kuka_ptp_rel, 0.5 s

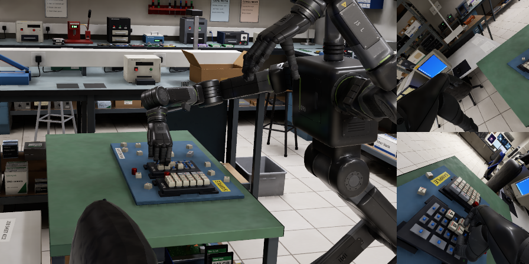R joints 75 27 -70 72 96 -73 -52, 543 -73 38, 1 -5 -100, -1 100 -5, 12, tips 18 26 107, 19 63 101, 6 44 74, -10 40 66, -22 40 59. L joints 124 71 -67 90 88 -105 18, 417 443 412, 0 0 -100, -100 0 0, 96, tips 15 12 123, 21 -106 124, 4 -106 125, -13 -107 122, -28 -104 102. Torso joints 251. Base. Camera 909 1575 589, -27 -93 -25, -96 27 4

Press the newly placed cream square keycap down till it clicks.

R: PTP_REL {A1 1.86, A2 2.10, A3 1.63, A4 2.28, A5 1.07, A6 -2.21, A7 2.79}
R: GRIP(9.6)
R: SET_thumb({thumb_x -0.1, thumb_y 6.3, thumb_z -1.6})
R: SET_index({index_x 1.2, index_y -5.1, index_z -3.0})
R: SET_middle({middle_x 0.1, middle_y -0.1, middle_z -2.2})
R: SET_ring({ring_x 0.0, ring_y 0.0, ring_z -1.5})
R: SET_little({little_x 0.7, little_y -0.1, little_z -1.5})
L: PTP_REL {A1 0.08, A2 0.12, A3 0.07, A4 0.13, A5 0.06, A6 -0.09, A7 0.02}
